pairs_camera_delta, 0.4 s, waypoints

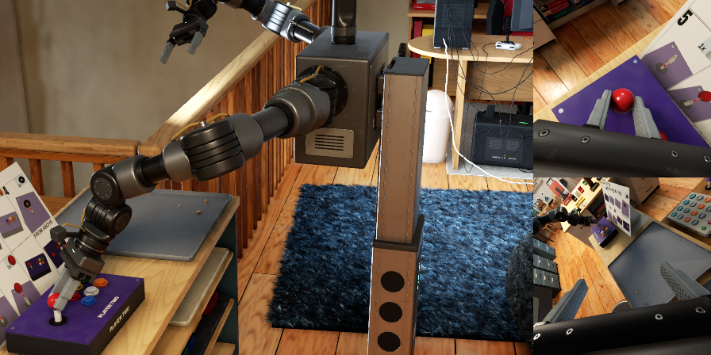R -260 -359 2308, -30 80 -52, -75 14 65, 110. L -432 252 1637, -51 86 3, -47 -31 83, 33. Camera 1784, 0 -93 -36

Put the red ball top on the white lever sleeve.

R: position x=-1 y=+0 z=+0 | L: position x=+0 y=+2 z=+1 rotation rx=+0.0 ry=+0.1 rz=-0.1 grip=+12
